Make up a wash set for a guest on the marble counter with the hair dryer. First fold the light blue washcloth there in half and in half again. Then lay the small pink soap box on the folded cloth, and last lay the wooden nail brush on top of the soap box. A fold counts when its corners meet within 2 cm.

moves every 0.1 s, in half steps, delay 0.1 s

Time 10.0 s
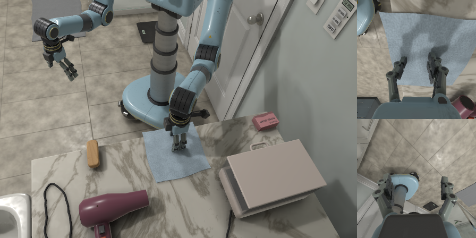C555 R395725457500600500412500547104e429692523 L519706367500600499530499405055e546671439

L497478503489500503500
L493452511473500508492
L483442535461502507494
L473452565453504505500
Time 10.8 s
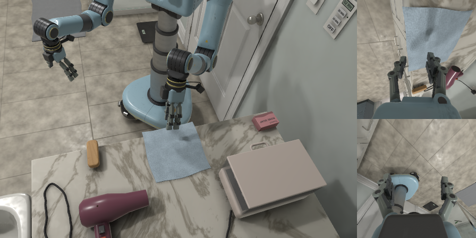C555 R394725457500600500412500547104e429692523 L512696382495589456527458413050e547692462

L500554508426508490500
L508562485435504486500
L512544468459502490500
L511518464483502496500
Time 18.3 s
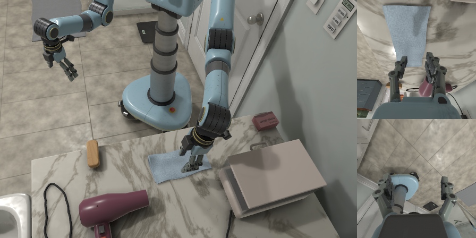C555 R395725457500600500412500547104e429692523 L525690342482598494534500406052e549640424

L496510516514392493500
L494514515514392493500
L494516515514394493500
L494518515512394493500
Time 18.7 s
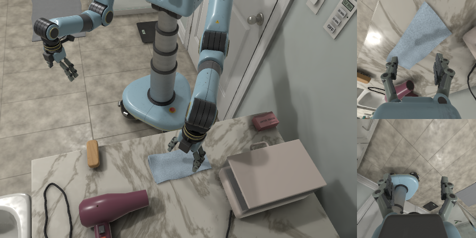C555 R395725457500600500412500547104e430692523 L524692345495600495592503461084e544643425

L496526516510398494500
L497534514510406494500
L498542510507432498500
L497540505502462499500
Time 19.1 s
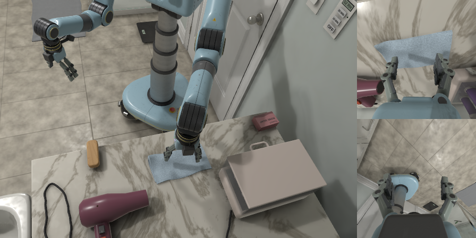C555 R394725457500600500412500547104e429692523 L523699348501600500597499524084e541641425

L499528504500484500500
hold
hold
hold
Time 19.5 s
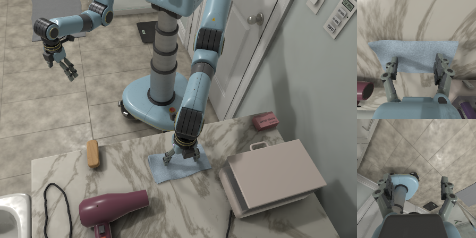C555 R395725457500600500412500547104e429692523 L523703348501600500595499531084e541642425

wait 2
L502502499
L502506499500496500500
L502508499500494500500
L500510500
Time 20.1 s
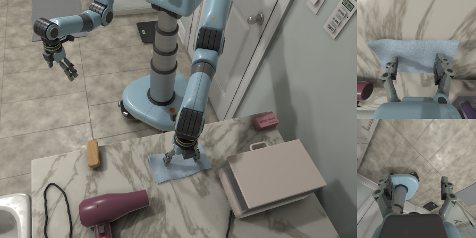C555 R395725457500600500412500547104e429692523 L523703348501600500595499531084e541641425

L500510500
L500510500
L500510498
L500510500
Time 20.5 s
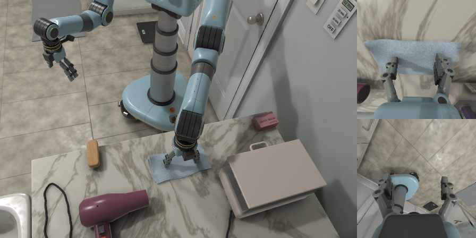C555 R395725457500600500412500547104e429692523 L523706348501600500594499533084e540639425

L500498500
hold
hold
hold
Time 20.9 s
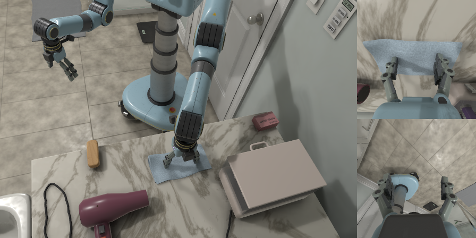C555 R395725457500600500412500547104e429692523 L523706347501600500594499533084e540636424

L501500502
hold
hold
hold
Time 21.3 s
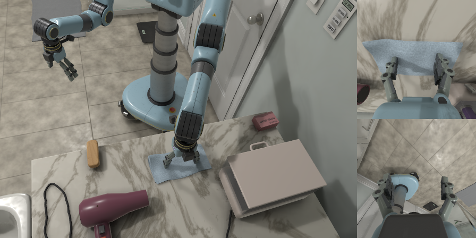C555 R395725457500600500412500547104e429692523 L523706347501600500594499533084e540637424

hold
L500502502
L499502504500510500500
L498502508500524500500
L498504510500534500500
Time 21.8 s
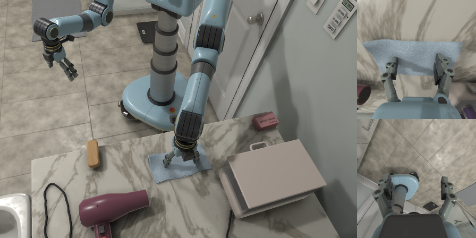C555 R395725457500600500412500547104e429692523 L523706348501600500596499529084e540638425

L497504512500540500500
L497504514500540500500
L497504514500540500500
L497504512500540500500
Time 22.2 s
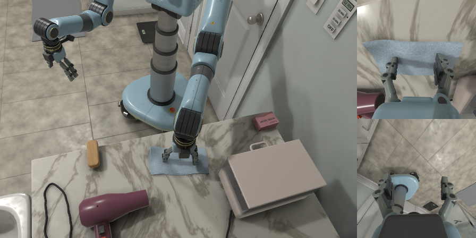C555 R395725457500600500412500547104e429692523 L523706350501600499600499503084e541647427

L497504512500540500500
L497506514500540500500
L497504514502540499500
L497504512502540499500
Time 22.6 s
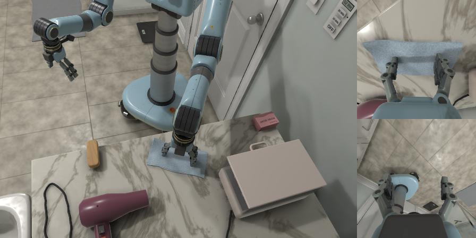C555 R394725457500600500412500547104e429692523 L522706352500600499597499476084e542653429

L495504511500540500500
L497504512500540500500
L497504514500540500500
L497506514500540498500
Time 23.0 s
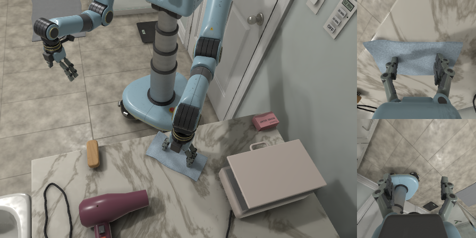C555 R395725457500600500412500547104e429692523 L521706354500600499585500447084e543656431

L497504512500540498500
L497506512500540498500
L497506512500540500500
L497504514500540500500
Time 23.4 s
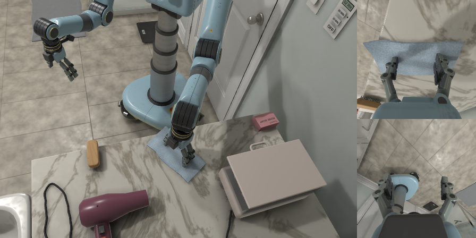C555 R394725457500600500412500547104e429692523 L520706356500600499570499429084e543658432

L497504512500540498500
L497506512500540498500
L495506513500540500500
L497504514500540500500
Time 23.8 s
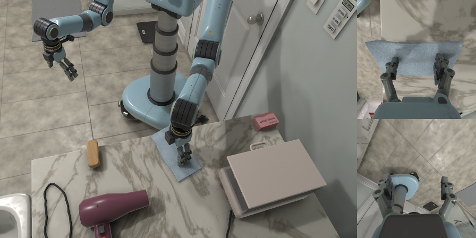C555 R394725457500600500412500547104e429692523 L520706358500600499548499412083e543661433

L497504512500540500500
L498504510500530500500
L499504506500516500500
hold
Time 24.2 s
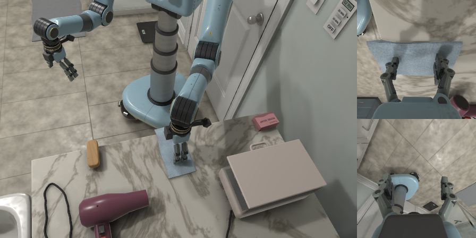C555 R395725457500600500412500547104e429692523 L519706360499600499526499404083e544664434

hold
hold
hold
L497478505
L495454511498500500490
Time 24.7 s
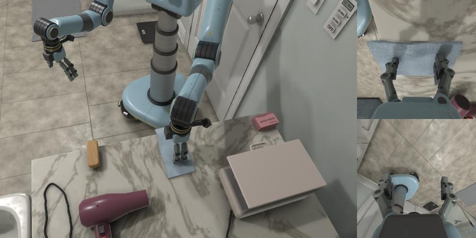C555 R395725457500600500412500547104e429692523 L519705360500600500526500403083e544664434

L489446528483500502466
L485460550470500505500
L481472569462500505500
L475478582457500506500
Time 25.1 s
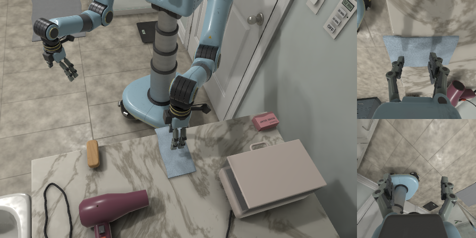C555 R395725457500600500412500547104e429692523 L516696369497598481526482405050e547676443

L474492588453500505500
L476510581446504501500
L482526564436508499500
L489538543429512497500
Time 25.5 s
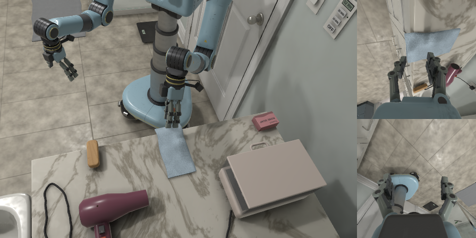C555 R395725457500600500412500547104e429692523 L512696383495587451525454415050e547691461

L500546516429510495500
L510554486437506488500
L513550464453502488500
L513528456475502494500
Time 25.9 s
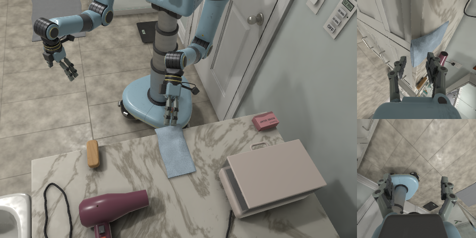C555 R395725457500600500412500547104e429692523 L513707383496555417516418445050e549704496

L511506464
L507498479
hold
hold
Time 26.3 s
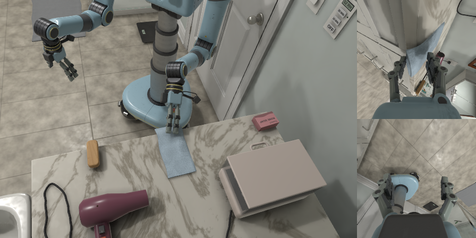C555 R395725457500600500412500547104e429692523 L514708378496552414516416448050e552704493

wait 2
L500486500500500500497
L498472501500498500488
L498470501
L499480506500500500485
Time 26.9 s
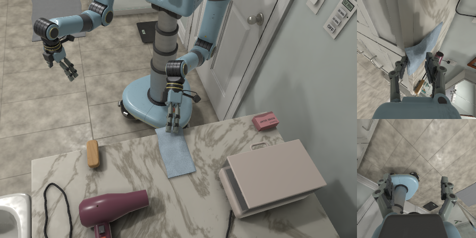C555 R395725457500600500412500547104e429692523 L514705378496552414516416449039e552703492

L499488506
L498496508500500500481
L499502506
L499504506500500500482
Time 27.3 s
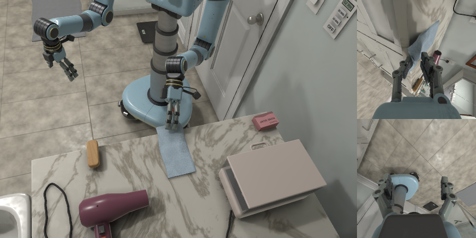C555 R395725457500600500412500547104e429692523 L514703379496552414516416448018e550703493

L499504506
L498506508
hold
hold
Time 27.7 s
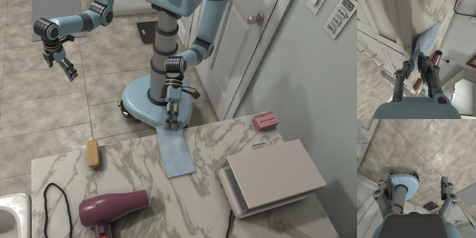C555 R395725457500600500412500547104e429692523 L513704380496552414516416448004e550704494

hold
hold
L504486493527500509500
L505474487557500518500
L505466479581502524500
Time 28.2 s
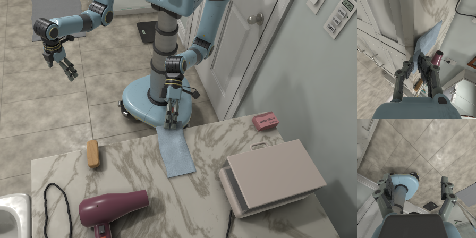C555 R394725457500600500412500547104e429692523 L514702380494560420519422440003e552701483

L506468477590502527500
L511464474588502526500
L516462471579500524500
L517464465565500520500
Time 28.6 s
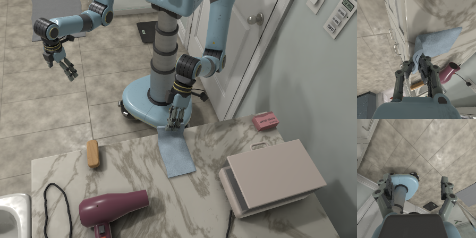C555 R394725457500600500412500547104e429692523 L514697375482590460528466410003e558688456

L517470459553500517500
L516478452542500513500
L517486449531500510500
L517492449
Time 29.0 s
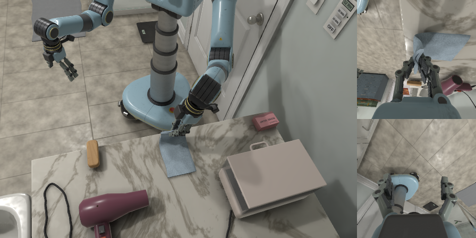C555 R395725457500600500412500547104e430692523 L518692367470595499530508405003e558669437

L517498449
L517504449
L517508447493498496500
L516516446491498496500
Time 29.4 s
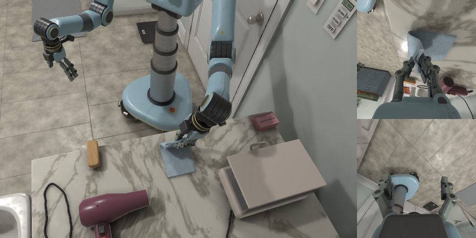C555 R395725457500600500412500547104e429692523 L521692355467594505529515406003e554654428

L515522448490500498500
L513526456488500497500
L513528464489500495500
L509526471491500496500
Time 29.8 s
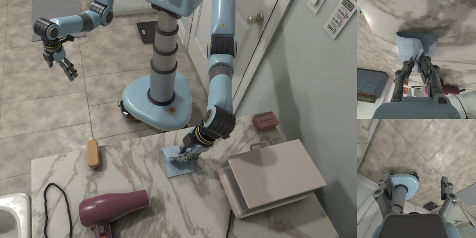C555 R394725457500600500412500547104e429692523 L524695347469595501530510405003e553646425

L505518479
hold
hold
L502500500
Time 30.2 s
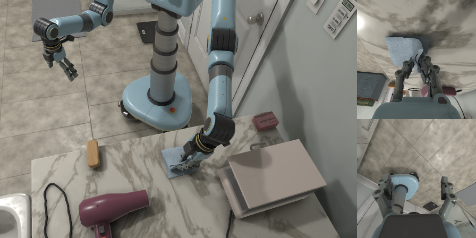C555 R394725457500600500412500547104e429692523 L525700342470595497530506405003e551639423

hold
hold
L501498494496498499500
L503498488492498498522
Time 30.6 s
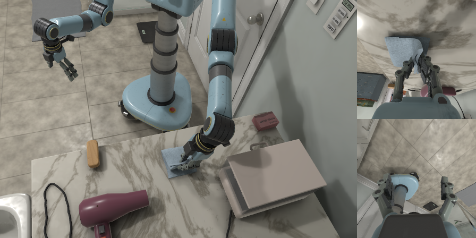C555 R395725457500600500412500547104e429692523 L525700342470595497530506405003e551639423

L505498489492500498500
hold
L503494497
L501488494
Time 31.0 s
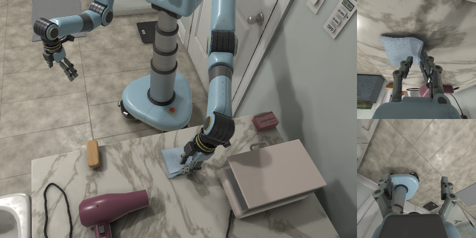C555 R395725457500600500412500547104e429692523 L526700340471596493530502405025e551641424

L502474492
L501464494499500498514
L500458502502500492500
L495460513506500483540
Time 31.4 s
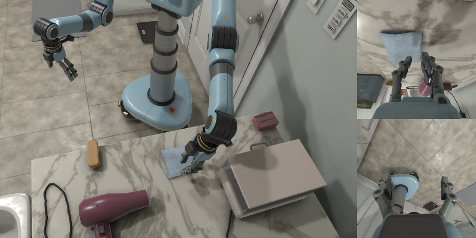C555 R394725457500600500412500547104e429692523 L526695339472596492530501405026e551636423

L485464533509500471536
L481472551507500463500
L483484551506500467500
L488494540508500477500
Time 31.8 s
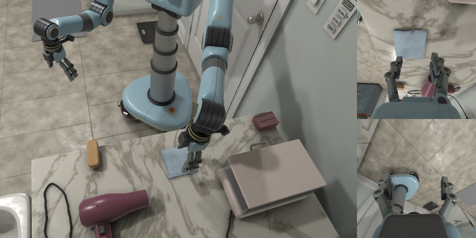C555 R394725457500600500412500547104e429692523 L524688344489599497530500405070e545640424

L493500521505500487500
hold
hold
L501498502
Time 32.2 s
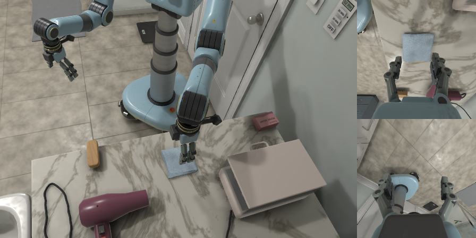C555 R395725457500600500412500547104e429692523 L522687349500600499530499405070e541643426

hold
hold
hold
R500490500e500492500 L500490500e500488500
R500476500e500478500 L500476500e500472500
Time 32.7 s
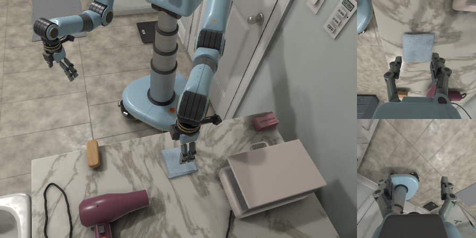C555 R395725457500600500412500547104e429692523 L523687350500600500530500405070e542644426

R500460500e500462500 L500460502e500456502
R500450502e500454500 L500450502e500446502
R500444500e500452500 L500444502e500442500
R500450500e500454500 L500448500e500446500
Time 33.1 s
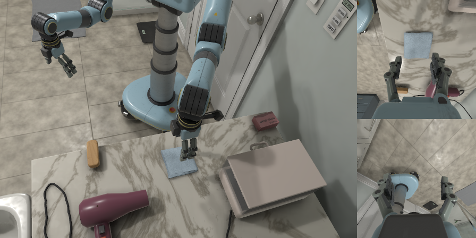C555 R394716457500600500412500547104e429683523 L523679349500600500530500405070e541633426

R502456500e502456500 L500454502e501450502
R501458502e501456502 L500458502e501450502
R500456502e501454502 L500458500e501448502
R500456502e500454502 L502456500e500446500
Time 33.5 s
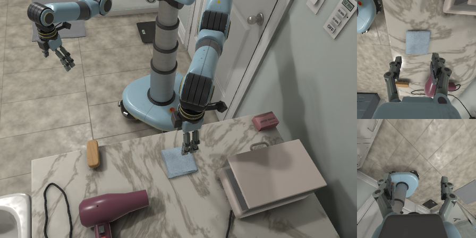C555 R395708457500600500412500547104e429676523 L522670350500600500530500405070e541625426

R500458500e501454502 L502456500e502448500
R500456500e502454500 L500454500e500448500
R502456500e502456500 L500458502e500450500
R501458502e501456502 L500460502e500450500
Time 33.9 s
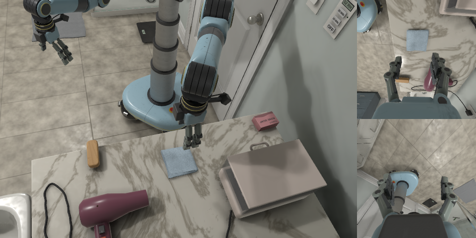C555 R394699457500600500412500547104e429667523 L523661349500600500530500405070e541614426

R501466502e501456504 L502466500e501452502
R500480502e501468504 L502478500e502464500
hold
hold
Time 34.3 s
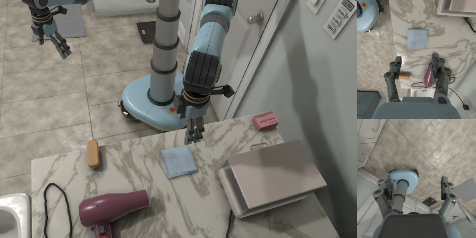C555 R395692457500600500412500547104e430658524 L523655350500600500530500405070e541605427

hold
hold
hold
L525508515497500497512
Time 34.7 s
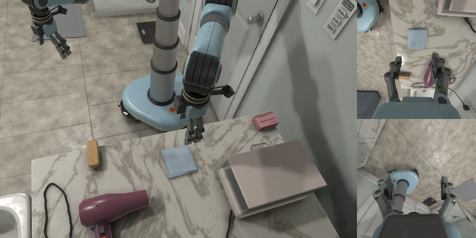C555 R394693457500600500412500547104e430658524 L523655350500600500530500405070e541605427

L555520528496498493500
L583536546492498490500
L598538551491498487500
L605542557487498484500
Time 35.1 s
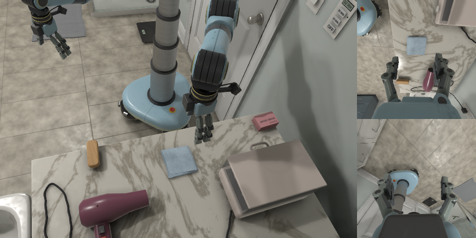C555 R394693457500600500412500547104e430658524 L532658354504600496531495405082e548621431

R500498500 L605540557484496484500
L603542557489496485500
L605542557497498487500
L606542555507496489500
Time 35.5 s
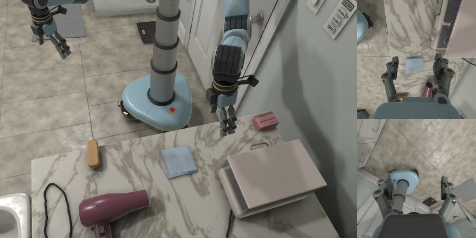C555 R394692457500600500412500547104e430658524 L555668367516598486532482407082e573642445

L603544557513496491500
L604544555518494492500
L604546555521494491500
L604546555523492489500
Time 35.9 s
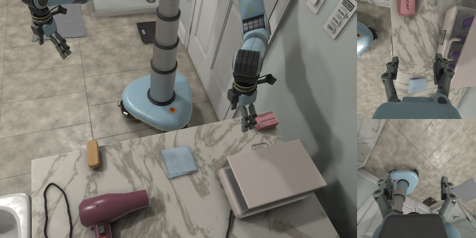C555 R395693457500600500412500547104e430658524 L574676377522597493533486407082e588643452

L602548554521492489500
L600546552516496494500
L595546550513498499500
L576536542
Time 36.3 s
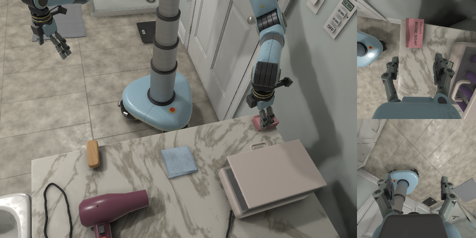C555 R394693457500600500412500547104e430658524 L594686387528596508537497407082e602640458

L552526530
L527512515
hold
hold
